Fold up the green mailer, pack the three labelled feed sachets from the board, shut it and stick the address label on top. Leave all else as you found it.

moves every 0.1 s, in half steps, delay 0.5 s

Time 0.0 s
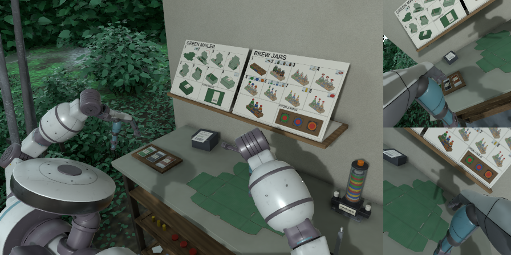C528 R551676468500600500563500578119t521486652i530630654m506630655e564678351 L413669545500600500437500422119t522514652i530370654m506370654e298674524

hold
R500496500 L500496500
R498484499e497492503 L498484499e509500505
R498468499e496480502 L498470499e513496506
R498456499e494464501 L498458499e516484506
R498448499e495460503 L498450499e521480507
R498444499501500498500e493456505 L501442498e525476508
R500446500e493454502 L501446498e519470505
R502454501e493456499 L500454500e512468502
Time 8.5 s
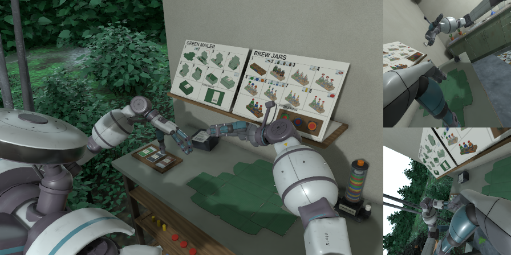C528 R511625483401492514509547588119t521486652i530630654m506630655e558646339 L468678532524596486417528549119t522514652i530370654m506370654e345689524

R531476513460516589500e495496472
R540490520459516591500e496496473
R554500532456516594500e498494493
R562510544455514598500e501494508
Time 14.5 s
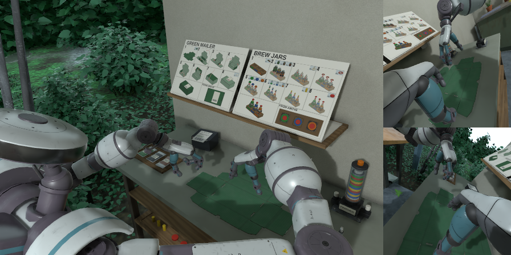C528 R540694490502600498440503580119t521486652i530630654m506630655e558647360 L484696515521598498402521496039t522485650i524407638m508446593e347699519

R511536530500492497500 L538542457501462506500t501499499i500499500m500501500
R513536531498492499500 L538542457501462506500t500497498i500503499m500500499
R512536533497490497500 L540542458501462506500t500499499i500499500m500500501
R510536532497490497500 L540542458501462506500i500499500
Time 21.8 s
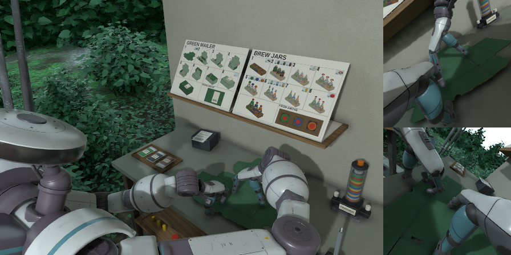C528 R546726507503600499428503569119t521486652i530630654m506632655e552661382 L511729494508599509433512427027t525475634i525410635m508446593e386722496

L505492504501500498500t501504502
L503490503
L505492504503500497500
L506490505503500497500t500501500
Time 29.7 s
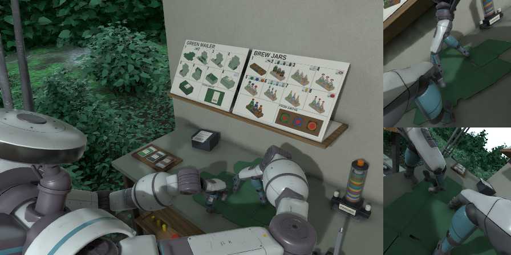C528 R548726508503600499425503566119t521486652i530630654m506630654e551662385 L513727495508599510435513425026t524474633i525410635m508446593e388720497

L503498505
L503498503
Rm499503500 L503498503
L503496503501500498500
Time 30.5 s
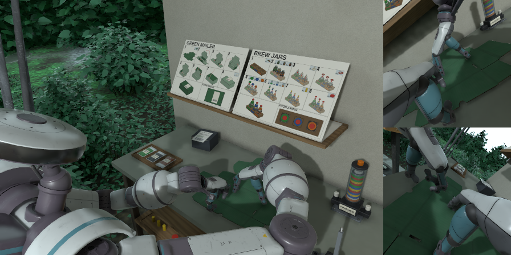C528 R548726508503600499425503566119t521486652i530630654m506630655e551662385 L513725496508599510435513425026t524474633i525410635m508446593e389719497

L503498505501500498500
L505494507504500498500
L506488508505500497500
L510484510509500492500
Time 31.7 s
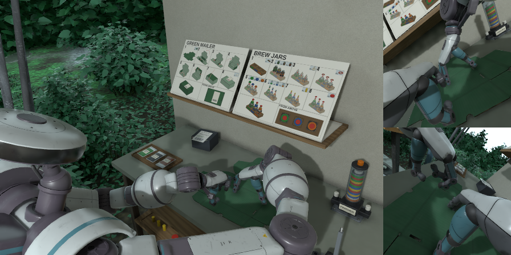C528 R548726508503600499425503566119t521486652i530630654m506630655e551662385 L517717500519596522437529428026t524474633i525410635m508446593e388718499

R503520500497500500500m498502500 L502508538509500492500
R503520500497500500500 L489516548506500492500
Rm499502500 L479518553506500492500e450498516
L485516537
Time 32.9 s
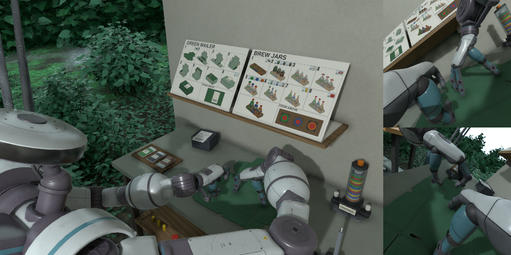C528 R548727508500600500425500566119t521486652i530630654m506631654e551663384 L519716516535585540444553436026t524474633i525410635m508446593e377718503

L478564432467500530500e529520472
L490576450470500527500e524522471
L496568473479500519500e511518478
L499550492e499512486
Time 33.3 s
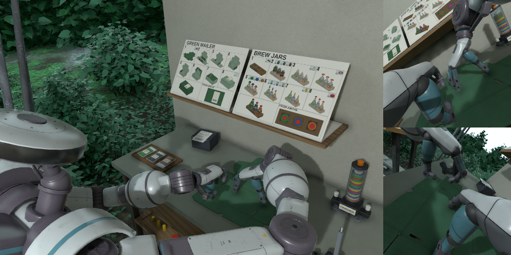C528 R548726508503600498425503566119t521486652i530630654m506631654e551662385 L514714506527591531440541432026t524474633i525410635m508446593e380717502

L500534500e492508494
L502526501
Rm499500502
hold
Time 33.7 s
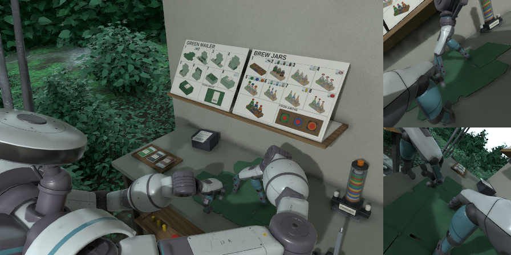C528 R548726508503600498425503566119t521486652i530630654m506631654e551661386 L509727492509599510435513425026t524474633i525410635m508446593e386722497

L500506503
hold
R500516500 L500504503
R500500500 L503494503
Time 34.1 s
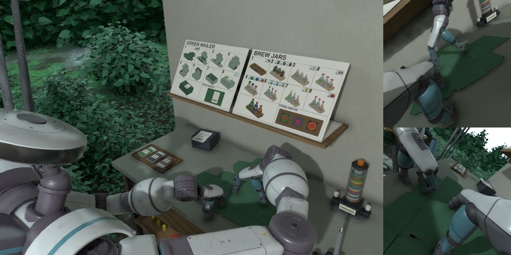C528 R548726508503600498425503566119t521486652i530630654m506631654e551661386 L509732491508599509435512425026t524474633i525410635m508446593e384723496

R504482501 L500484510
R527476502502506494500 L484482541503502500500
R550480502512514495500m501499499 L468488577503504500500
R564490498518518497500 L459492596501504498500e434476542
R566494502520518498500 L460492599498506499500e432472542
R567496501520518498500 L460492602e433472538
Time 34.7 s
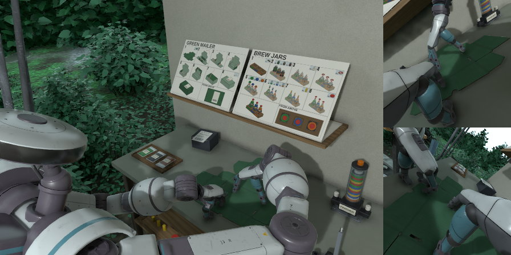C528 R548725508504600497425505566119t521486652i530630654m505631656e551660386 L509731492508599509435512425026t524474633i525410635m508446593e385723496

R566494502523518498500 L458494601501504498500e435474532
R567494501523518498500 L458494598501506498500e436474530
R562496500520516498500 L462496590501506498500e443476525
R538508501513510497500 L476508561e463488513
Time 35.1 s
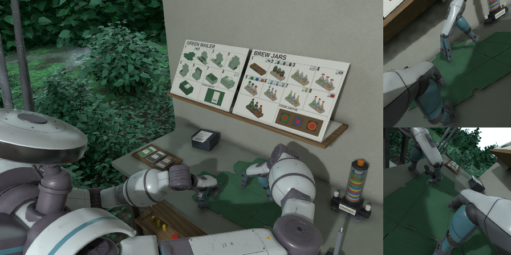C528 R558722509506600505431500573119t521486652i530630654m506630655e552660382 L503729507508599510433513427026t524474633i525410635m508446593e377720501

R514522501 L491522524e480502499
R500534500 L499532502e491510492
R500530500 L501528498
R501520498 L500518497
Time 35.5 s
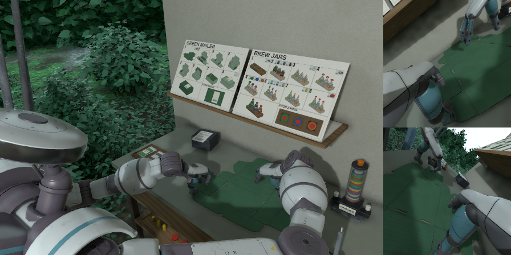C528 R572721510508598519441489580119t521486652i530630654m506630655e554662375 L494727527509599510430513430026t524474633i525410635m508446593e363714508

hold
R500506500 L500508500
hold
L503508500
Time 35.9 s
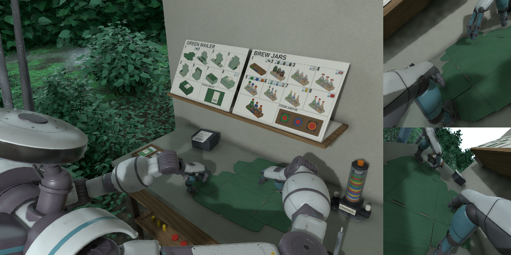C528 R575725511509597523444486581119t521486652i530630654m506630655e553665373 L492731532510599510429514431026t524474633i525410635m508446593e358713509

R490504500 L513504500
R477502497 L518502500
R462502492e505494475 L497502497t501501501
R452502486t502501501e507492467 L468502494
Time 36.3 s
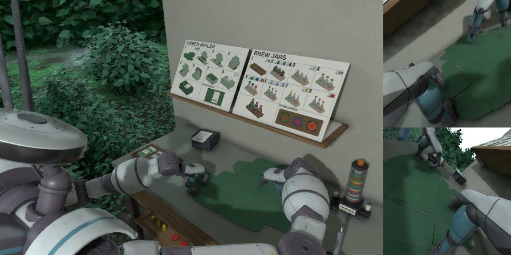C528 R575726510510597523444487581119t521486652i530630654m506630655e553666373 L492732532510599510429514431025t524473632i525410635m508446593e358713509

R442500483 L450502492
R440502482t504502501 L447502492t501501501
R442500483t505502501 L450502492
R447502482t504503501 L450504492
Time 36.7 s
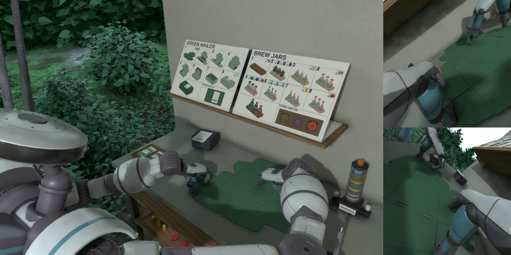C528 R572726510510597522443487581119t520486652i530630654m506630655e553666372 L494732532509599510429514431026t523474633i525410635m508446593e360713509

R444502483t504503501 L450504492
R443502481e503494474 L450504492
R443502481t504504502e503492477 L448504494t500502501
R444502483e503492477 L448504494
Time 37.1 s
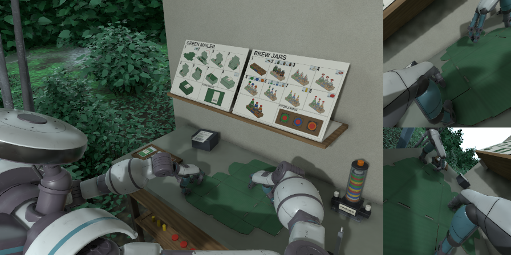C528 R559726506511597523443487581119t520485651i530630654m506630655e555665364 L483732531510599510429514431026t524474633i525410635m508446593e349713509

R444504483500502503500 L450504492
R450500485t505504502 L452502492e447484498
R472486490 L463490495e461482504
R491474498500498503500t505505502 L478478492e481486505
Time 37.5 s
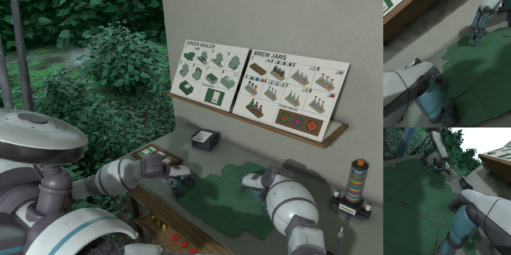C528 R550726502511597522443487581119t521484651i530630654m506630655e556664359 L474732529510599510429514431026t524474633i525410635m508446593e341713508

R478474505490494502500t501502501 L496476461503500497500e500504497
R448482509479488503500t497498499 L507480425505500494500t500499499e513520487
R426490511473484504500 L509488404505500494500e521532481
R422488513472482503500t497497499 L508486403507500495500e526534478
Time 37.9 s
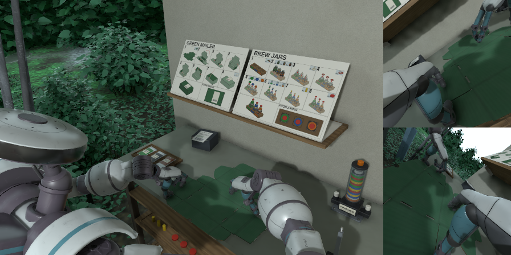C528 R539726499510597522444487582119t522486652i530630654m506630655e556662355 L464731528510599510429514431027t524474634i525410635m508446593e330710507

R423490512472484503500 L509486401507500495500e532536474
R427492510473484504500 L510488407507500495500e533536476
R454494506482490503500 L507494441504500495500
L503498477
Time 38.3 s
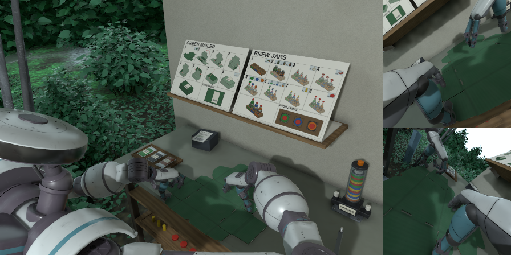C528 R532722499507599514439494579119t523488653i530630654m506630655e557660359 L464727518513598513430518431027t524475634i525410635m508446593e328711507

hold
hold
R500504500 L498504499506502492500
R500510500500502500500 L495510496514502486500
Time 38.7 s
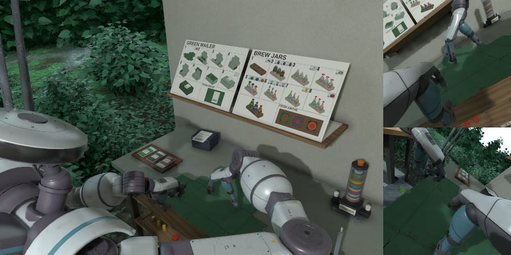C528 R516719500505600496430506571119t522486652i530630654m506630655e555656374 L466724498517597517431524432026t524474633i525410635m508446593e334718502

R500524500 L494522495513502487500
R501538498 L498532496
R501544498 L500544500
R500538500 L502548501e482506488
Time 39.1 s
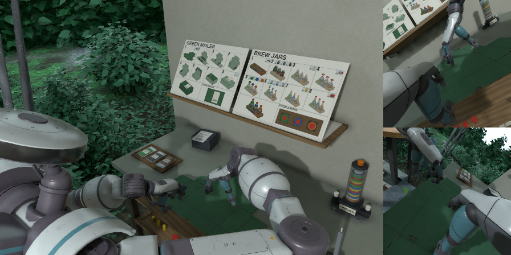C528 R516719500505600494430507571119t522486652i530630654m506630655e554656377 L466724497518597518431525432026t524474633i525410635m508446593e335719501

R501528498 L500534500e487502494
R501526498m499502500
Rm499502501 L500504503
hold
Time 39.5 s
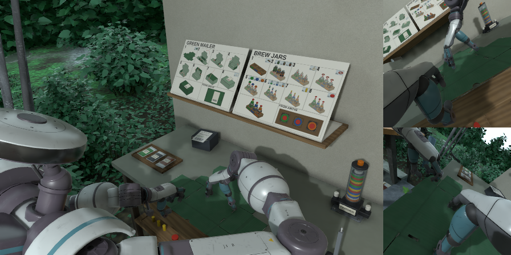C528 R516725500505600494431507572119t522486652i530630654m506630655e554658377 L466729497524594524432534435026t524474633i525410635m508446593e329721497

Rm498503502
hold
R501522498493500496500 L506504508503500497500
R503524500497502500500m498504501 L514508514509500489500i499501501
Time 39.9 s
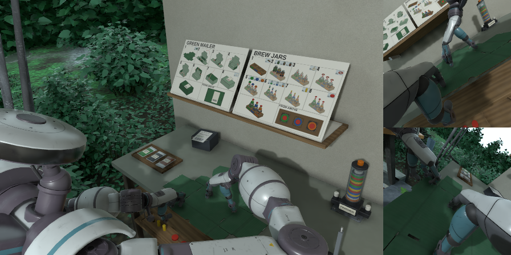C528 R516726500503600498431503572119t522486652i530630654m507629653e554661375 L466734496525594524432535435026t524474633i525409635m508446593e326722495

R504524498497502500500m498504501 L522506521510500488500
Rm498505501 L525502523
L525488526499500502500i500499500
L522470523491500511500
L519456518488500511500e549478538
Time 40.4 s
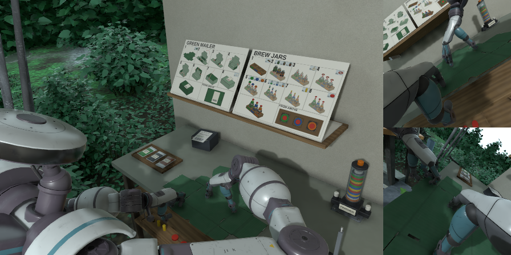C528 R516726500502600499431502572119t522486652i530630654m506629654e554661374 L466734497525593525432536435026t524474633i525410635m508446593e326722495

Rm498503501 L517452514492500506500
L517452517500500500500
Rm498502501 L522458521508500494500t500498499
L528464526512500489500
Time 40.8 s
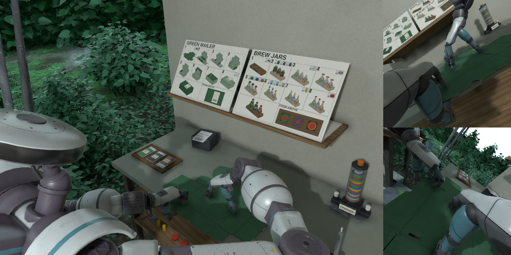C528 R516727500500600501431499572119t522486652i530630654m506630654e554663372 L470733501530591529434541437026t524474633i525410636m508446593e327723494

Rm500501501 L531472528511500486500t500497499
Rm501500501 L534478531511500486500t501497499
Rm502500501 L537486533513500485500e510502500
Rt501499500m502499501 L531492528510500488500
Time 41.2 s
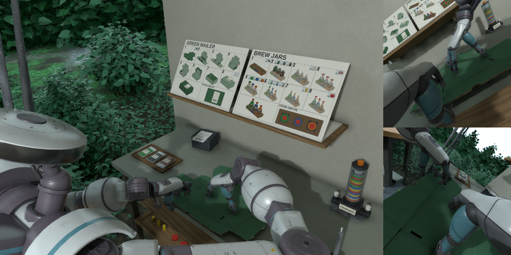C528 R516726500500600502431498572119t521486652i530630654m505632654e554663372 L473725504525593525432536435028t524476634i525410635m508446593e335720500

L517496517506500492500t501496498
Rm503498501
Rm503497502
hold
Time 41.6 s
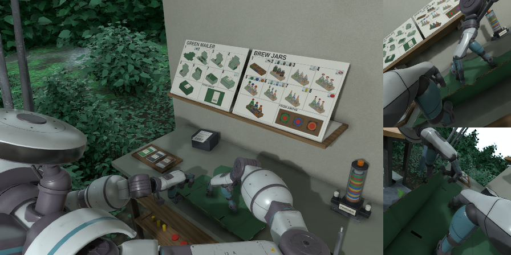C528 R516726500500600502431499573119t521487652i530630654m504632654e554663372 L479718509533589532436546439027t523475634i525410635m508446593e337720501

Rm503496502 L508504506
Rm504495502 L515508513
L520510519
Rm504494501 L520512519
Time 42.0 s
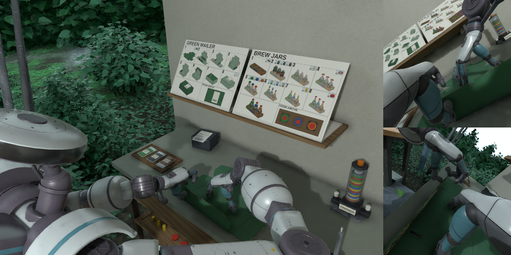C528 R516727500500600502432499573119t522486652i530630654m504633654e554663372 L482717513538585537439553442026t524474633i525410635m508446593e338720501

L517510517t500499500
L510508510
Rm504493502 L495498496497500503500t500499501
L474484476495502506500e487484513
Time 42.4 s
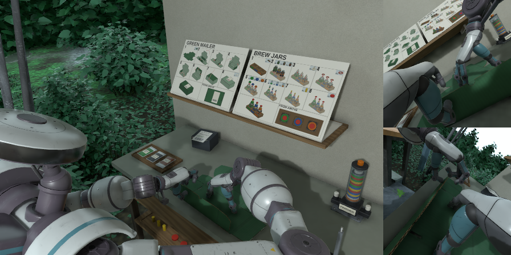C528 R516727500500600502432499573119t522486652i530630654m504633654e554663372 L484717514538585537439553442025t524473632i525410635m508446593e339720501

Rm504492502 L464472468490506512500t500501501
L469472472483510520500
Rm504491503 L478476482481518523500
R498518496 L485484490484526523500
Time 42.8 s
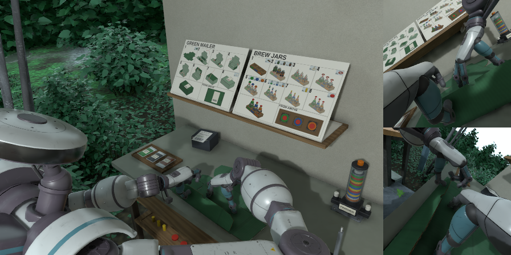C528 R516727501500600502432499573119t522486652i530630654m505633654e554663372 L486718517538585537439553441025t524473632i525410635m508446593e341721501

R499508494 L487488497488532521500
R499494492m503491502e502480510 L487490500489534520500t500501500
R514488483e506478499 L487490500490534518500
R540490471m500494501e507484479 L487492497489534517500
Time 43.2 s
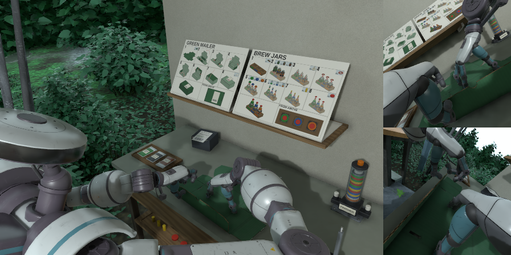C528 R516727501500600501432499573119t522486652i530630654m506632654e554663372 L480714511532590530433544440025t524473633i525410635m508446593e339716505

R562496460m498503499e508490462 L488492495490536515500
R570500456m497506498e507494457 L485492496491536511500
R552514465m497506498e504502467 L483496496495538503500
R527526483 L478498498497538497500
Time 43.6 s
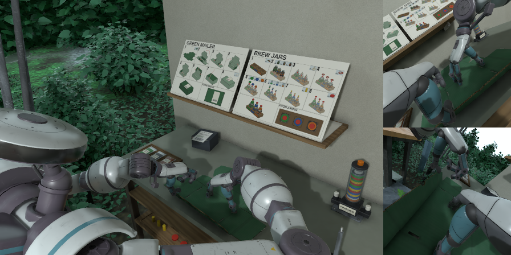C528 R516726499501600500432501573119t522486652i530630654m509626656e555660372 L477711509522597514415526455026t524474633i525410635m508446593e336703514

R505528497 L477500497498538493500
R500526500m499500501 L477504497499538492500
L481504498498538490500
R502524501494500498500 L483504499496538489500
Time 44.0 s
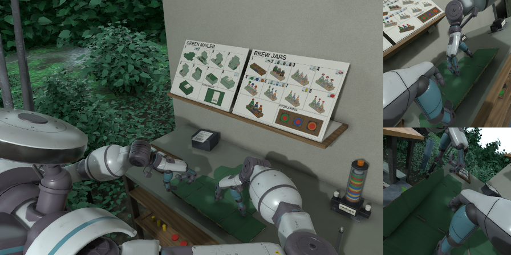C528 R529726491502600498431503573119t522486652i530630654m507628655e556660364 L474710508515599504404516476026t524474633i525410635m508446593e332695519

Rm499501502 L483502502494536485500e461482497
R500522500m498501502 L483502502494532479500
Rt499501500 L485502503491528477500
Rm498501502 L487504503488526474500
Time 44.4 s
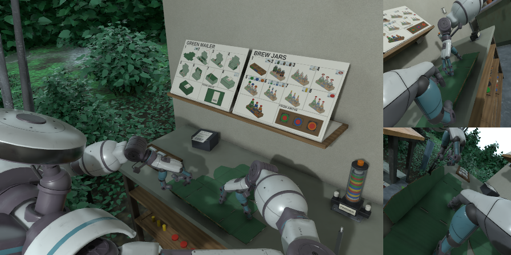C528 R530727491501600501431500572119t522486652i530630654m507630653e556661363 L470709506520598501402520500026t524474633i525410635m508446593e325691519

Rm498501502 L489504504488526474500
L489504504489528473500
Rm497501502 L492504504492522478500
hold
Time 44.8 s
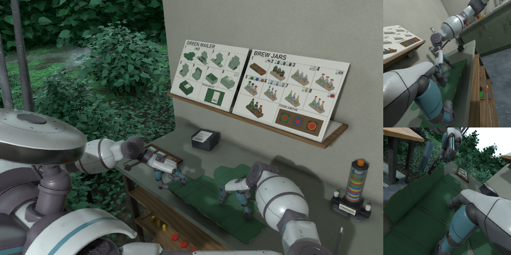C528 R530727491500600502431498572119t522486652i530630654m507630654e556662362 L467709505529595493408530523026t524474633i525410635m508446593e318688518

L503502503498504499500
Rm497502501
L503504503
Rm497502501
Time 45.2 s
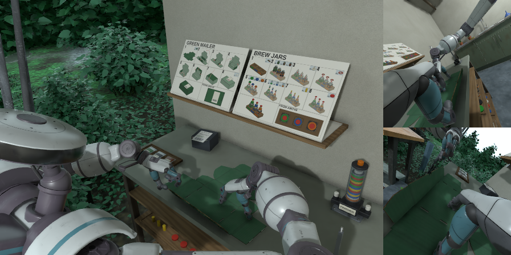C528 R530727490499600502431498572119t521486652i530630654m507630654e556662362 L464708505545586478423551539026t524474633i525410635m508446593e313695512

hold
Rm497503501 L501516506498500499500
L501540508497502495500
L500560510495504493500e498532477
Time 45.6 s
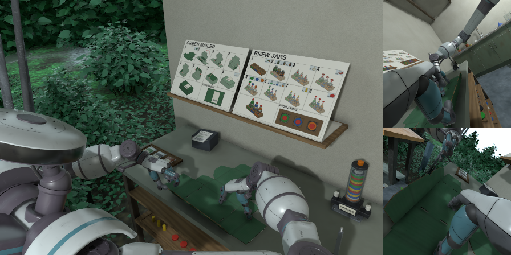C528 R530727490499600502431498572119t521486652i530630654m506630655e556662362 L464708505547585475425553541026t524474633i525410635m508446593e313695512

Rm497503500 L500566513494504492500e499536476
L506546521495504493500
L521514531
L537486541500506500500
L544482541502510501500
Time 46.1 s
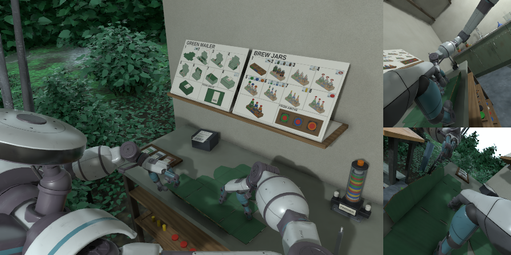C528 R530727490499600502431498572119t521486652i530630654m506630655e556662362 L464713505548583474427555541026t524474633i525410635m508446593e313700509

L549488532502514504500
R500522503m498503501 L556494523503514505500
Rt501499500 L562500507503514505500e582494523
L562506491503516505500t499499500e577496520
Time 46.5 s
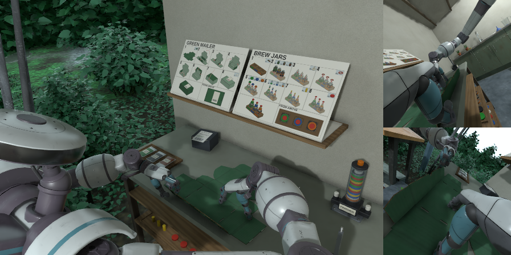C528 R530727490499600502431498572119t521486652i530630654m506630654e556662362 L465720508551581470430559541026t524474633i525410635m508446593e316704507

L555512478505516509500e573494516
Rt500501500 L546518466507516516500e568490518
L539520459509514520500t499499500e561482517
L530526455509514523500e554482516
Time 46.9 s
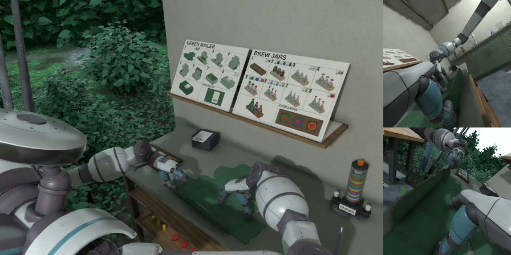C528 R530727490500600502431498572119t521486652i530630654m505630654e556662362 L474717515547582467433557547027t525475633i525410635m508446593e331704512

L518528453509510520500
L505530450504508517500
L495512481499506504500
L492484535495508488500
